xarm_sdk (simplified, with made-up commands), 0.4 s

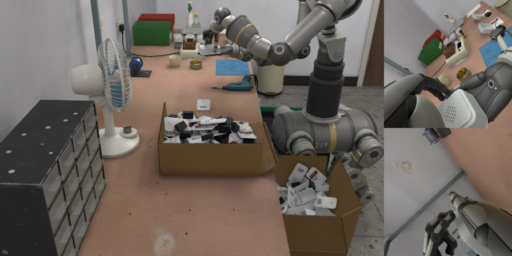R 602 -32 983, 52 20 83, 81 18 -55, 25, tips 47 87 62, 23 120 81, 3 129 86, -15 122 82, -34 104 71. L 604 -10 953, 10 -6 -99, -29 95 -9, 69, tips 13 2 104, 20 -80 105, 5 -80 105, -8 -34 56, -18 -33 50. Camera 791 1845 1533, -4 -88 -48, -100 5 -1
right.set_servo_cartesian([601.9, -31.7, 982.8, -33.5, -4.0, -74.8])
right.set_gripper_position(260)
right.move_thumb(47.0, 87.3, 62.4)
right.move_index(22.8, 120.4, 81.5)
right.move_middle(3.3, 128.7, 85.6)
right.move_ring(-14.9, 121.8, 81.6)
right.move_little(-33.6, 104.3, 70.6)
left.set_servo_cartesian([604.5, -9.9, 952.8, -174.7, 4.6, -162.8])
left.set_gripper_position(728)
left.move_thumb(12.8, 1.6, 104.4)
left.move_index(20.4, -80.1, 105.2)
left.move_middle(5.4, -80.1, 104.8)
left.move_ring(-8.2, -33.9, 55.8)
left.move_little(-18.0, -33.2, 50.0)

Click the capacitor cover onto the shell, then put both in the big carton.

right.set_servo_cartesian([601.9, -31.5, 983.3, -33.4, -4.0, -74.9])
right.set_gripper_position(255)
right.move_thumb(46.6, 87.8, 62.6)
right.move_index(22.7, 120.3, 81.6)
right.move_middle(3.2, 128.7, 85.7)
right.move_ring(-14.9, 121.1, 82.2)
right.move_little(-33.6, 104.2, 70.8)
left.set_servo_cartesian([593.7, -15.2, 954.1, -177.7, 4.9, -163.6])
left.set_gripper_position(732)
left.move_thumb(12.7, 2.2, 104.3)
left.move_index(20.3, -80.3, 105.1)
left.move_middle(5.3, -80.2, 104.8)
left.move_ring(-8.5, -34.1, 55.8)
left.move_little(-17.7, -33.2, 49.7)
